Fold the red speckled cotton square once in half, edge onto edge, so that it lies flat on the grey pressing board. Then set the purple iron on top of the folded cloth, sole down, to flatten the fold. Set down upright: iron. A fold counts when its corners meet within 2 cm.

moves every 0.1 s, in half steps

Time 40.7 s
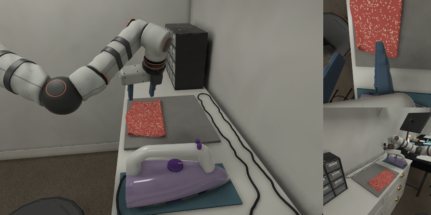C529 R487574410485591538593500537062e440548354

R496460502e500460500
R497458499e500458500
R497460499e500460500
R498462501e500462500
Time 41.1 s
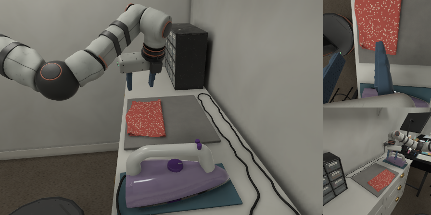C529 R486565410485591538593500537062e440539354

R498460501e500460500
R498460501e500460500
R498460501e500460500
R496460502e500458500
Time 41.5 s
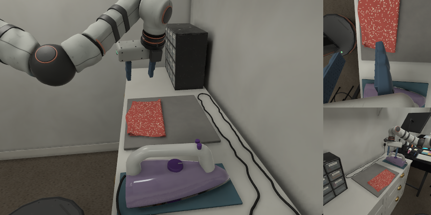C529 R487557410485591538593500537062e440530354

R496456500e500456500
R497458499e500458500
R498458501e500460500
R498458501e501460502
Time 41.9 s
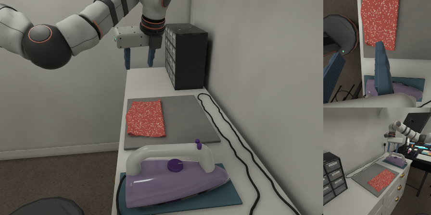C529 R486547410485591538593500537062e440521354

R498458501e500460500
R496458502e500458500
R496462500e499458498
R497470499e498462496
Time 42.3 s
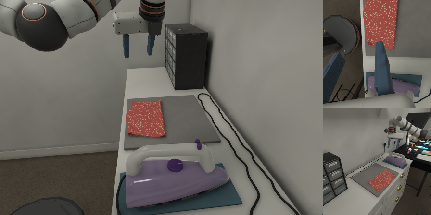C529 R486539410485591538593500537062e440512354

R498480501e499474498
R498490501
hold
hold
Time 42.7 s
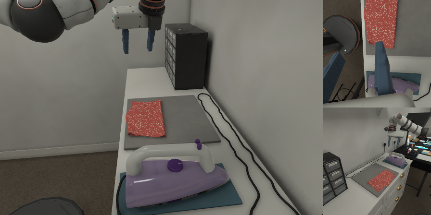C529 R487536410485591538593500537062e440508354

hold
hold
R500504489499496498500
R504512474496490495500
R510524450491478493500
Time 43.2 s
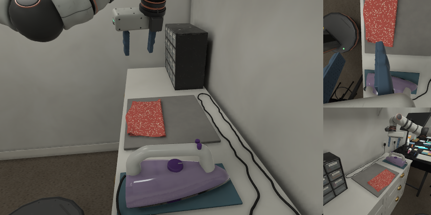C529 R487538407485592536591499541062e440508352

R515530431487466490500
R519530425486460486500
R518530423483454485500
R517530426480452484500
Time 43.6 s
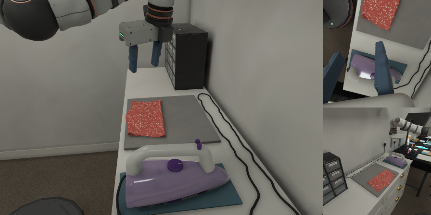C529 R492545391484596522575497566062e439507350

R517530428480450484500
R517530428478450483500
R518532430478450483500
R519534431480448482500
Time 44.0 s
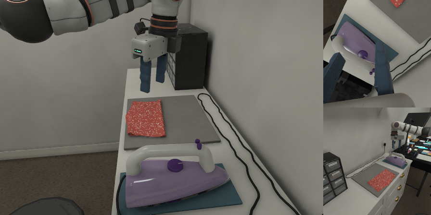C529 R496552376491600503544501590062e438507347

R519538431480448482500
R521542431480448482500
R521548435480450482500
R520556440482454484500
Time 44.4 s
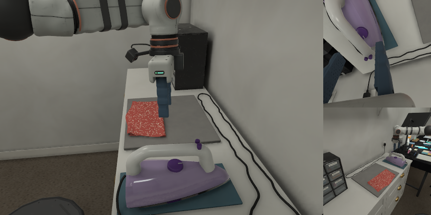C529 R501562361505599488507512599062e435504339

R517560447485460485500
R512548462489472489500
R506530478493484494500
R501514491
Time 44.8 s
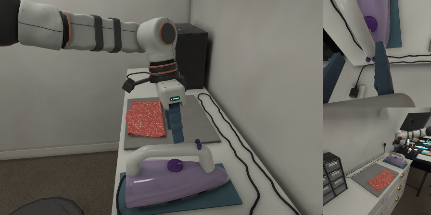C529 R505572352516597482485520597062e433506337

hold
R496500502499500498500
hold
hold
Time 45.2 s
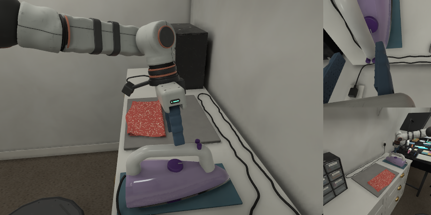C529 R505573352517597482485521597062e432507337

R499512498500502500500
R501528497500504500500
R504544494499506498500
R506552489
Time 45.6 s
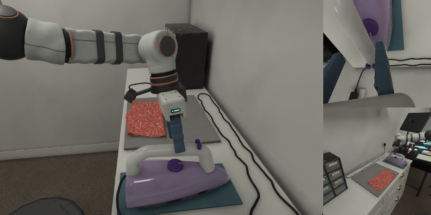C529 R505579350516597482488521597062e431514342

R504546488500502500500
R502532488
R502520488
R502512488
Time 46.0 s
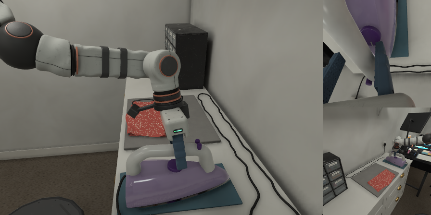C529 R507587348516597482488520597062e431520349

R500506494
hold
hold
R496498500499500498460
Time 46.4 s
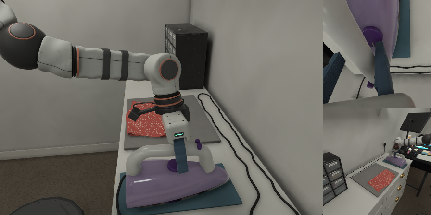C529 R507588347516597482488520597062e431520350

R496498500499500498460
R496496502500500500460
R496496502500500500460
R497498503500500500471
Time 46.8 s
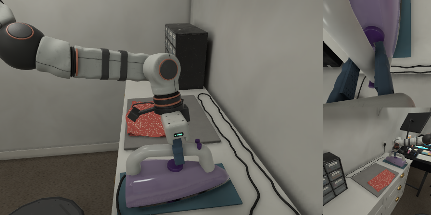C529 R507588346516597481488521597029e431520349

R497498503
hold
R497492503
R497482503
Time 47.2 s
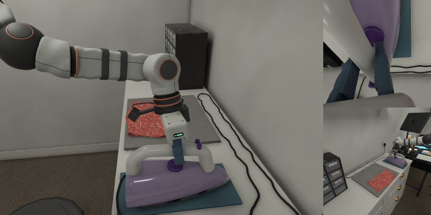C529 R507588346516597481489521597029e431520349

R497464503
R498446501
R496438500
R494434500
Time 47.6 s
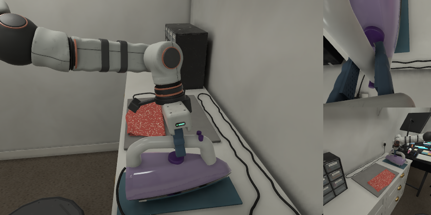C529 R507581347516597482488520597029e432515343

R494446500
R494466500
R496480500
hold
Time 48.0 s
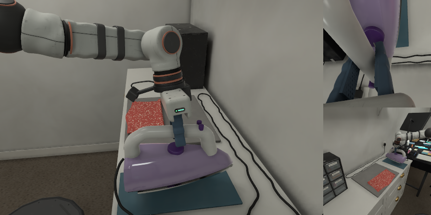C529 R507575347516597482488520597029e432509338

hold
hold
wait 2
R492488501
R489486500
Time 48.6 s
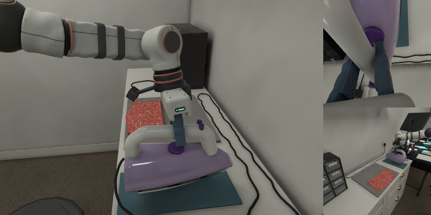C529 R507575347516597482488520597029e432508338

hold
hold
hold
hold
R492488512497498499500
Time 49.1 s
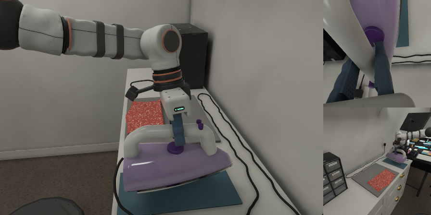C529 R507574347516597482488520597029e432507337

R488486524497494499500
R483486542500486500500
R478486557500478500500
R476486566500472500500
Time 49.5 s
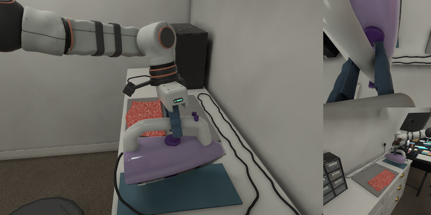C529 R505574355518597483478521595029e432508337

R475486571500466500500
R477488568499466498500
R478490566499466498500
R478490561500464500500
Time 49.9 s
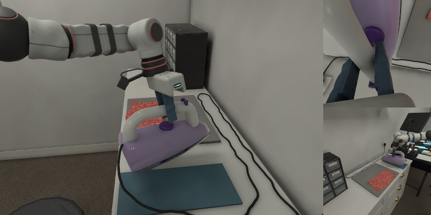C529 R501573370522597487454522586029e430514340

R479490559502464499500
R481490558502466499500
R480490556500466500500
R480490556499464498500
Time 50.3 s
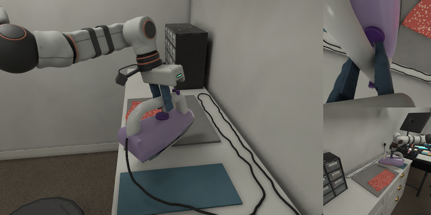C529 R497573383523597494432521570029e428521345

R480490556501464497500
R479490554502464499500
R479490554502464499500
R479492554501466497500
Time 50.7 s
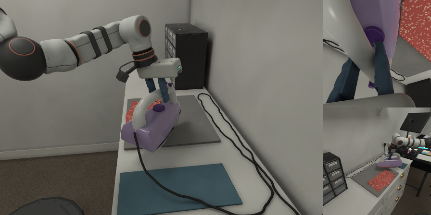C529 R494573395524597501414520547029e426527352

R480492556501466497500
R479492559502464499500
R480492560502464499500
R479494563503466497500
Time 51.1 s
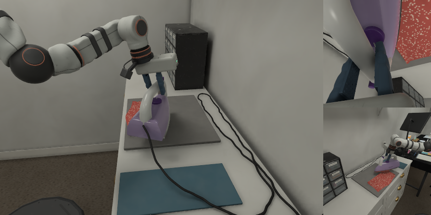C529 R490573408522597508404520522029e424533363

R478494566503466497500
R477496575502466499500
R475502580502470499500
R474508578504480498500
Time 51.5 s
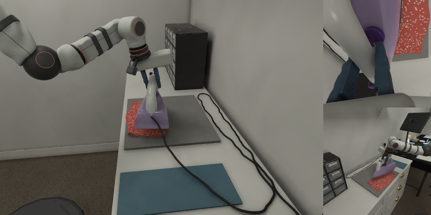C529 R486575424520597514402520497029e420536378

R478514568504490498500
R485522543502496499500
R491526519
R493520505
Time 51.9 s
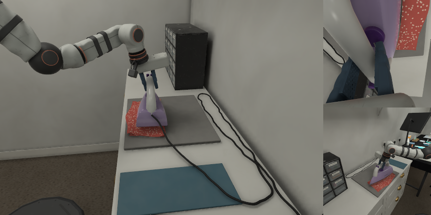C529 R483582435519597515402520492029e416537388

R495512498
R495506498
R495504498
R496498500
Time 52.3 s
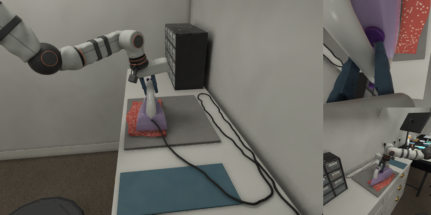C529 R483586435519597515402521492029e416537389

hold
hold
hold
R497502499503500501531
hold
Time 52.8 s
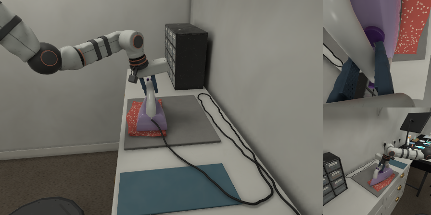C529 R483586435519597516403521492029e416537389

R497500497500500500500
hold
hold
R496500502
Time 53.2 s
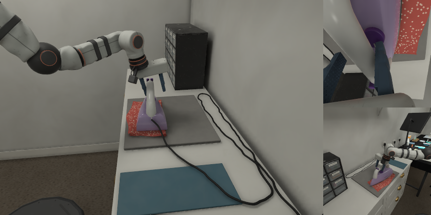C529 R483586435519597516402521492060e416537389

R496498500
R490488498
R483476496
R475452491
